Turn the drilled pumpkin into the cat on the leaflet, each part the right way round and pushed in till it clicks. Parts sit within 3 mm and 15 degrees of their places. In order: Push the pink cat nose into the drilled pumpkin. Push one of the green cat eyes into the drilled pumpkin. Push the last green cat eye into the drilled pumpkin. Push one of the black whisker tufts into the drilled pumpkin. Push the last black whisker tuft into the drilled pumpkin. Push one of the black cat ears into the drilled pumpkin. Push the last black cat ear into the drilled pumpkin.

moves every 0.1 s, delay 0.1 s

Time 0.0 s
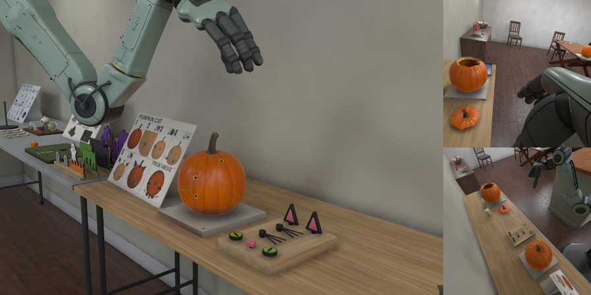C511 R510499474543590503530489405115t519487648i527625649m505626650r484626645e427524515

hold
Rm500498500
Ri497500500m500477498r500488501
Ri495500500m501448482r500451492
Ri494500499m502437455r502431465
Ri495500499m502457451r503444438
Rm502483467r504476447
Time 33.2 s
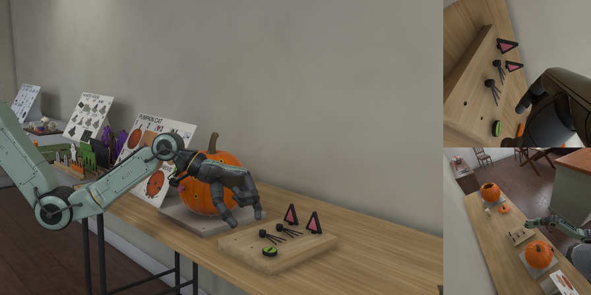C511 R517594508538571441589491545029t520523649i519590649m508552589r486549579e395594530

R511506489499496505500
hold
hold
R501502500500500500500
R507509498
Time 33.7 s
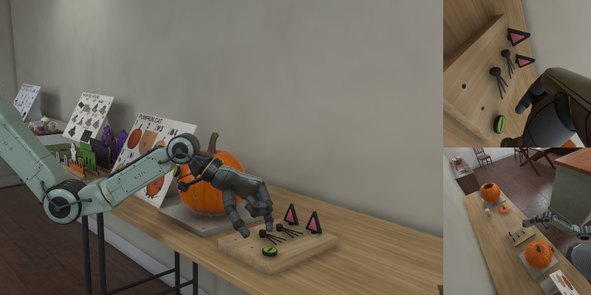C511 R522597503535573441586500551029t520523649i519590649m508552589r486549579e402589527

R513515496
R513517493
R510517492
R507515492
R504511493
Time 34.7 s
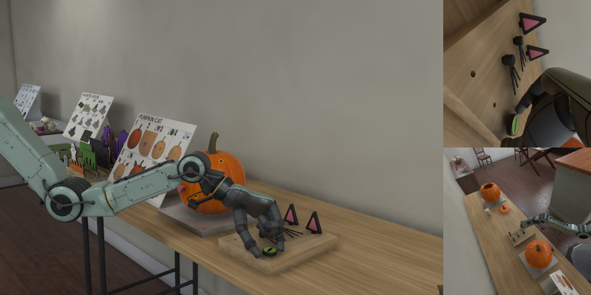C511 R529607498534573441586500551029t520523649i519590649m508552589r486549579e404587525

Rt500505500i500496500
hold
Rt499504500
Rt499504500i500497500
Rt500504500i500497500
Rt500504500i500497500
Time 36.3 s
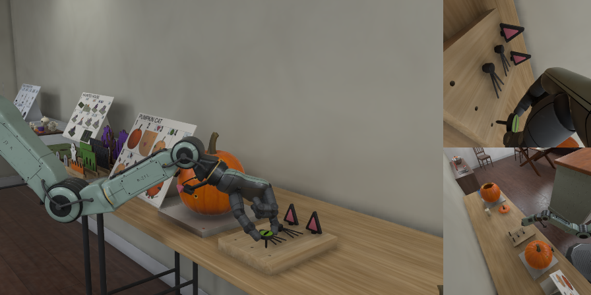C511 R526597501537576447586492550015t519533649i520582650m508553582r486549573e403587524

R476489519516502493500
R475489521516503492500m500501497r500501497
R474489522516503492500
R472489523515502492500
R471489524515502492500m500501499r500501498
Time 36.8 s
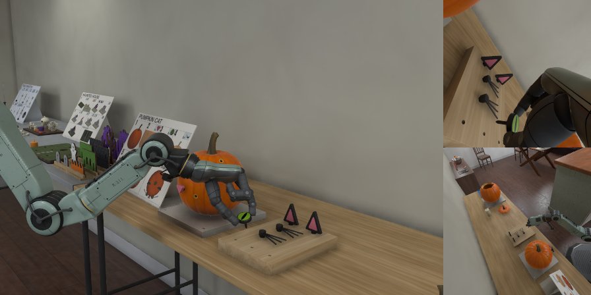C511 R512591513547582469585466540016t519533649i520582650m508554577r486551569e391597525

R471489525516502493500
R471489526516502493500
R470489527516502493500
R470489527516502493500
R470489527516502493500
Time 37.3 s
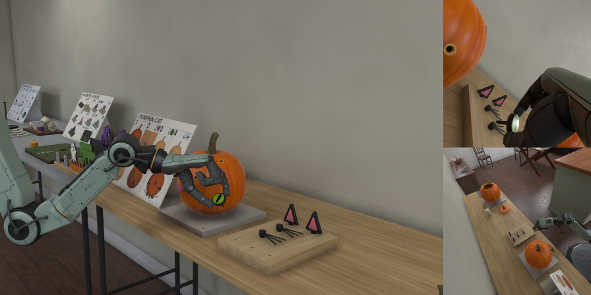C511 R496584527558581491580445523016t519533649i520582650m508554576r486552567e374605529

R471490527516501492500
R472490527516500492500
R473490527516499493500
R475491526515498494500
R480493520513498495500
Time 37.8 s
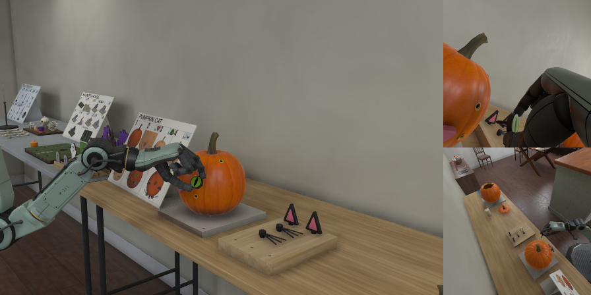C511 R481578543568572513572431504016t519533649i520582650m508554576r486552567e354610533

R486495514509498496500
R493498508505499498500
hold
hold
R500500500500499500500
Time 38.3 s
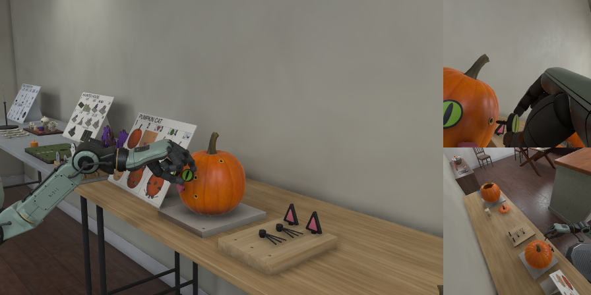C511 R476576548571566523569428496016t519533649i520582650m508554576r486552567e345612534

R500500500
hold
hold
R501501501501500499500
R501502503502500499500
R502503505
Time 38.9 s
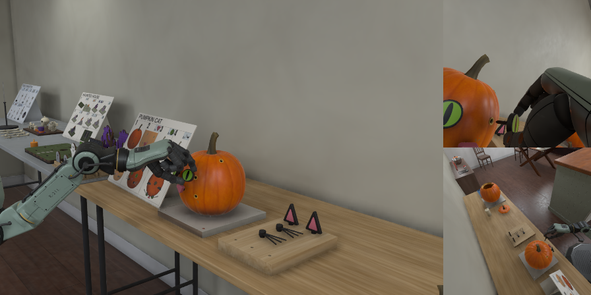C511 R476576549571566524568427497016t519533649i520582650m508554576r486552567e345612534

R502503505
R502502505
R502502504
R503502504
R503502505
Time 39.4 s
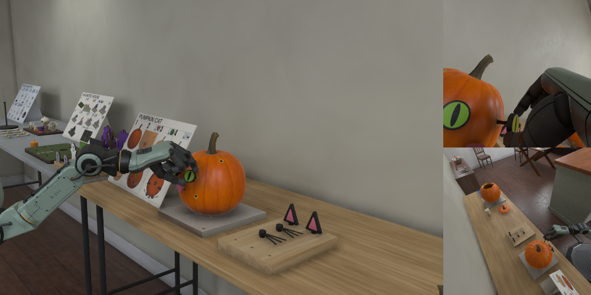C511 R477577551572565524568427496016t519533649i520582650m508554576r486552567e345612534

R502502505
R502502505
R502502504
R503502504
R503502505
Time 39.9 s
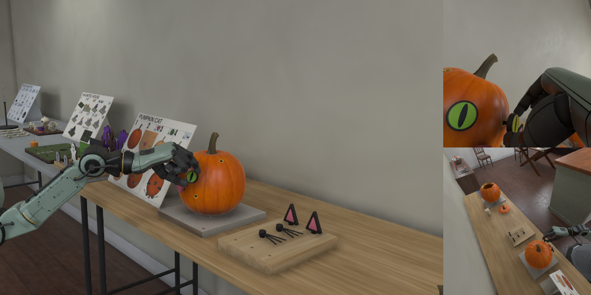C511 R478579554572565524568427496016t519533649i520582650m508554576r486552567e346612534

R503502505
R502501504
R501501501
R500500499
hold
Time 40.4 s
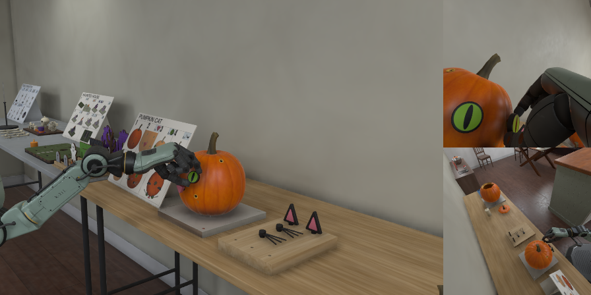C511 R479579555572565525568427496016t519533648i520582649m508554576r486552567e346611534

R500500499
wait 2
Rt501510498i501491498
Rt500503499i500497499
Rt500499500i500501500
hold
Rt500499500
Ri500501500
Rt500497500i500503500
Rt500492500i500507500m500499504r500499504
Ri500505500m500498508r500499506
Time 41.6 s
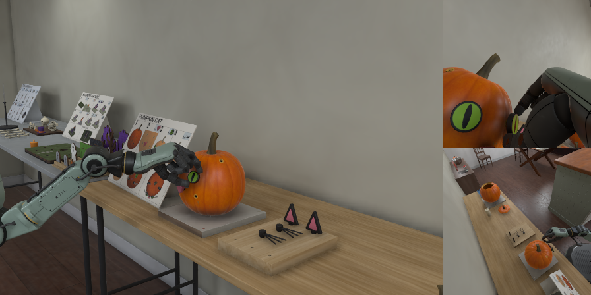C511 R479579555572565525568427496022t519529649i520586650m508554576r486552567e346612534

Rm500498509r500499506
Ri499499500m500500507r500499506
R497498498m500500505r500499506
R495495495i500499500r500498505
R491492492m500500502r500499503
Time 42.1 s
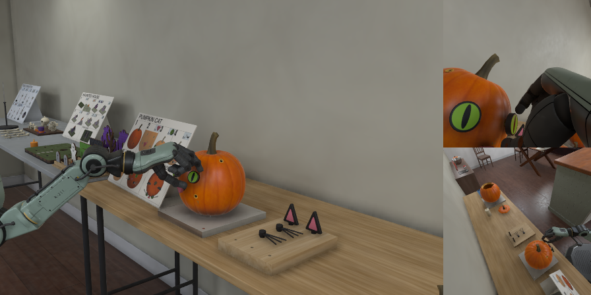C511 R478579554572565524568427496029t519523649i519590650m508552588r486549578e346612534

R490491490
R495494488496500502500
R504499488492499504500
R514505489488499506500
R522510489485498507500
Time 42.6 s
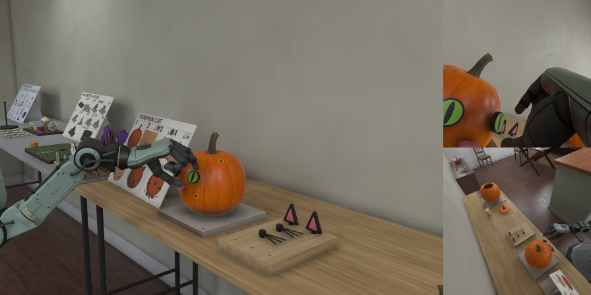C511 R477576548569570520571429502029t519523649i520589650m508552589r486548580e348611534

R525511488484497508500
R526511488484497509500
R527511488484497510500
R528511488484497510500
R529511488485497510500
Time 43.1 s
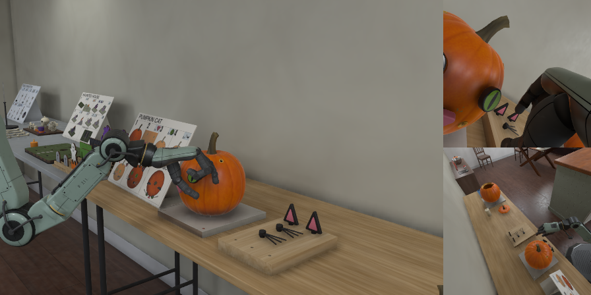C511 R491583541556583500580446526029t519523649i520589650m508552589r486548580e368607532

R529510488486496510500
R529510488486496511500
R530510488485496511500
R531511488485496510500
R530511489486497510500
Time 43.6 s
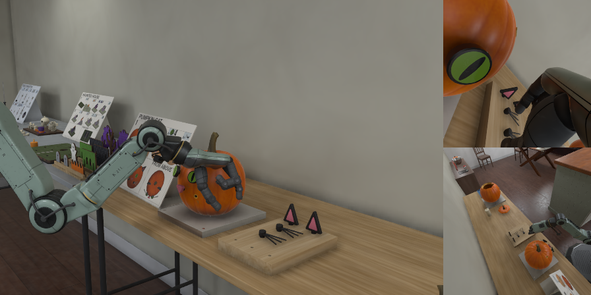C511 R507590534539589479586473544029t519523649i520589650m508552589r486548580e389598531

R529510491486497509500
R527509492485496508500
R521507495488497506500
R515504497491498503500
R508501498495499501500
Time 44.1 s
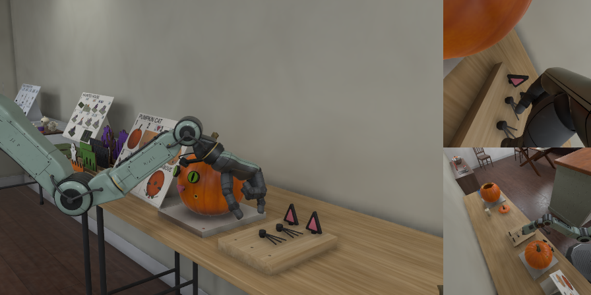C511 R520595529527587458585499553029t519523649i520589650m508552589r486548580e406586533

hold
hold
R499501501
hold
hold
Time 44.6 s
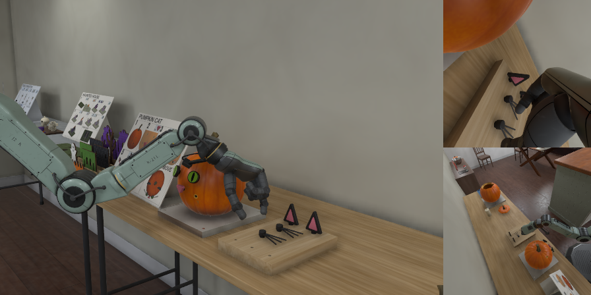C511 R521595528527586456585501553029t519523649i520589650m508552589r486548580e407585534

R506509499500499500500t500503500i500498500
R512517498t500505500i500494500
R512520496i500496500
R509519495t500504500i500496500
R506517494t500504500i500496500
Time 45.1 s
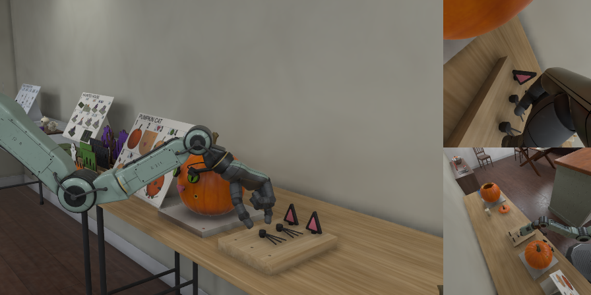C511 R526602527527586456584501554022t519527649i520585650m508552589r486548580e408584533

R503513495t500504500
R501508497t500501500i500499500
Rt501505499i501495499m500500499r500500499
Rt500501500i500498500m500500501r501500500
Rt500504499i500497499m499500500
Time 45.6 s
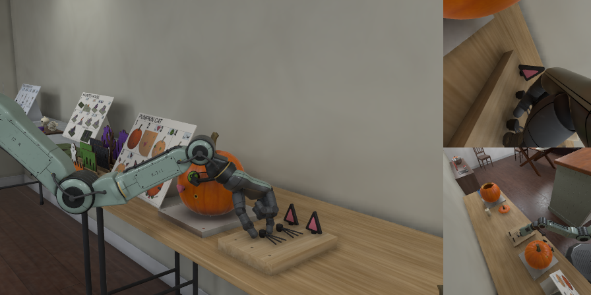C511 R527607525527586456584501554014t520533648i521580649m508552589r486548579e407584532

Rt499499501i499502501m499500501r500500501
Rt499503501i500498501
hold
Rt500506500i501494500
Rt501506500i501494500
Rt500506500i500494500
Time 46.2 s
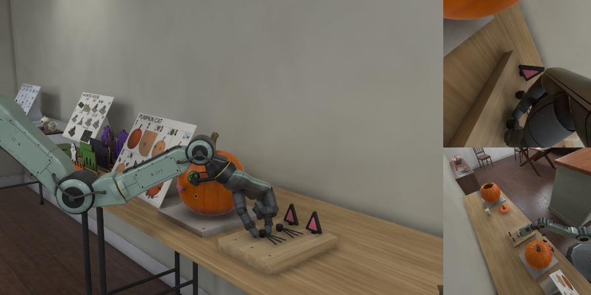C511 R527607526528586456584500554007t519538649i521576650m507552590r487548580e407584532

Rt500506500
Rt500505498i500495498m500500499r500500499
Rt501509497i502490497m501500496r500500497
Rt501513495i502486495r500500496
R500499500i502487496m500500496r500500496
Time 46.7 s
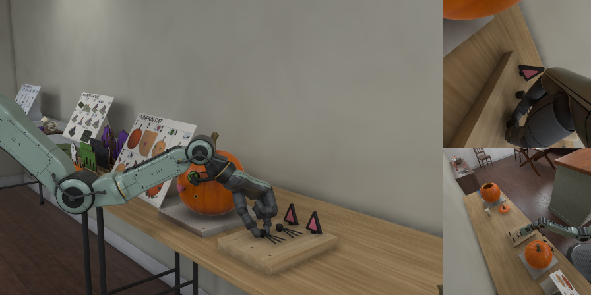C511 R527607526528586456584501554003t519541649i521573650m508552587r487549578e407584532

R500495500t501513496i502486496m500500496r500500497
R500490500m500500496r500500497
R500484500m500500496r500500497
R500480499501499500500m500500496r500501497
R501482496503498498500m500500496r500501497
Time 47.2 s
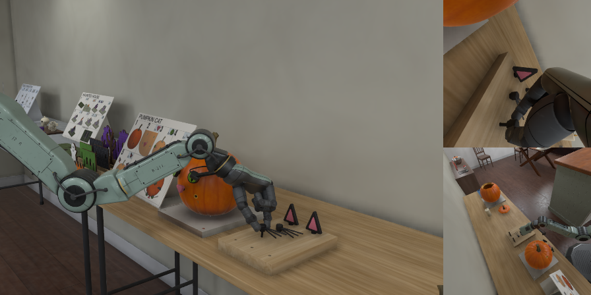C511 R527602526528586456584500554003t519541649i521573650m508553581r487549572e408583532

R503486493506497495500
R503491491510494493500m500501497r500501497
R501494491512492491500
R498496493513492490500
R495498495513492490500t502513496r500501499
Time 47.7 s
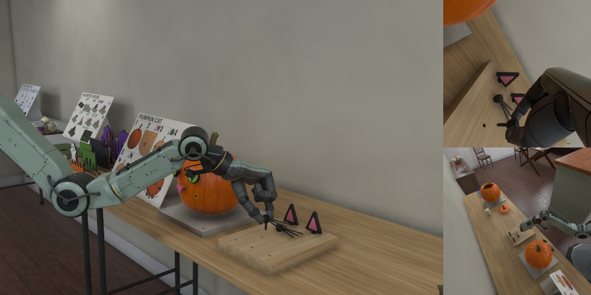C511 R529596523542587474577481561003t519541649i521573650m508554576r487550568e407584526

R493499497513492490500
R491500500513492489500
R488499501514493489500
R486499502514493489500
R484500504514494489500
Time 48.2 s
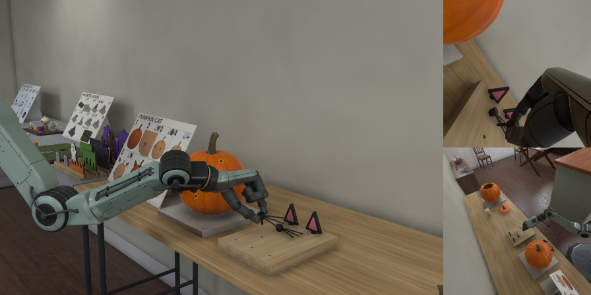C511 R524594523560580502562452562003t519541649i521573650m508554576r487551567e397591519

R482500505514494490500
R481500506514495490500
R479500507514495489500
R477501508515495489500
R477501509515496490500
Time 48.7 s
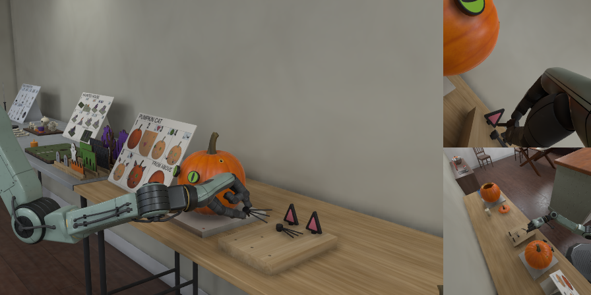C511 R514593527573562528544426552003t519541649i521573650m508554576r487551567e385599518

R475502509515497490500
R474503510516497490500
R473504511516498490500
R472504512516498491500
R472505513516498491500
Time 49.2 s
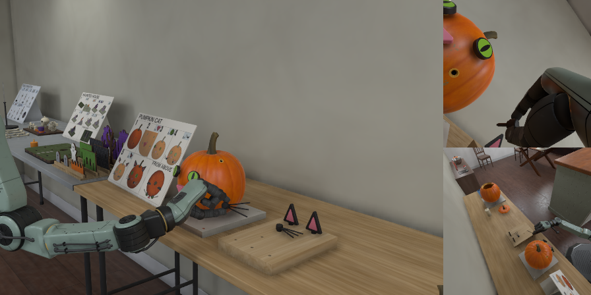C511 R500593533581537546526408528003t519541649i521573650m508554576r487551567e370606522

R471507514516499490500
R471508515516499490500
R471509516516499491500
R471509516515500491500
R473509516514501491500
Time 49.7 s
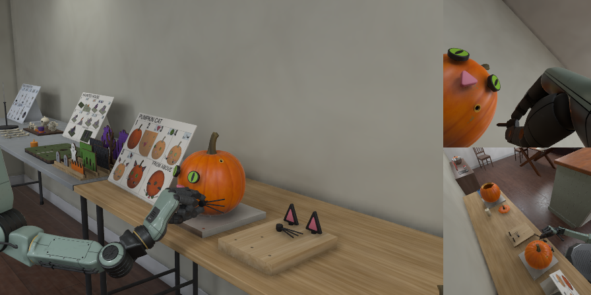C511 R484595540584508554510400500003t519541649i521573650m508554576r487551567e355610529

R479507514512501492500
R486506511509501494500
R492503506505500497500
hold
R500500501
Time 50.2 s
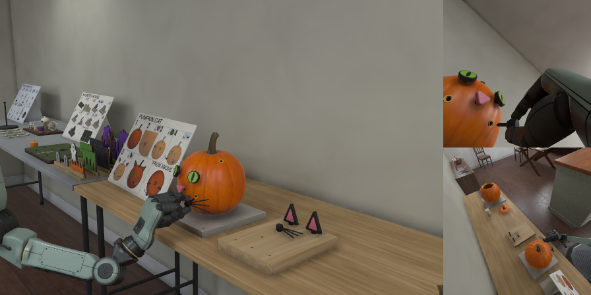C511 R476597545585491552500402483003t519541649i521573650m508554576r487551567e348611532

hold
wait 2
R500500502500500499500
R501500504502500497500
R502501506503500496500
R503501505502501497500
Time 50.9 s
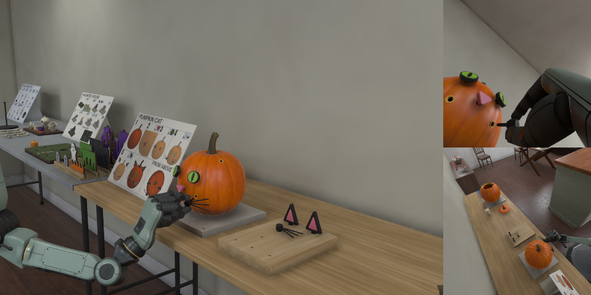C511 R476597546585488552498402482003t519541649i521573650m508554576r487551567e349611532

R502501505
R502499505
R502499505
R502499505
R502499505
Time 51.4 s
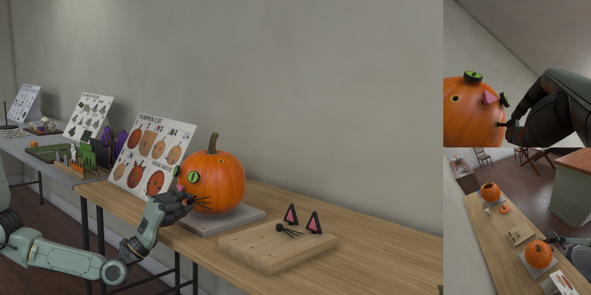C511 R477597549585485551495402480003t519541649i521573650m508554576r487551567e351611532

R503499505
R503499505
R502499505
R502499505
R502499505
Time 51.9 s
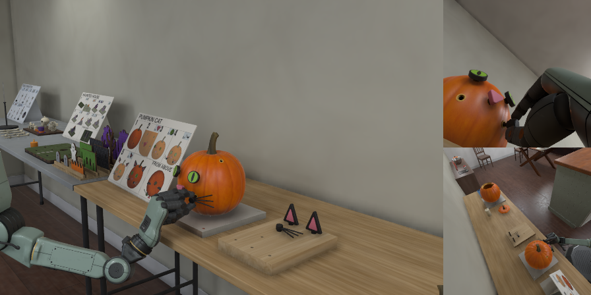C511 R478596552585485551495402480003t519541649i521573650m508554576r487551567e352611533

R503499505
R503499505
R501500504
R500500501
R500500500
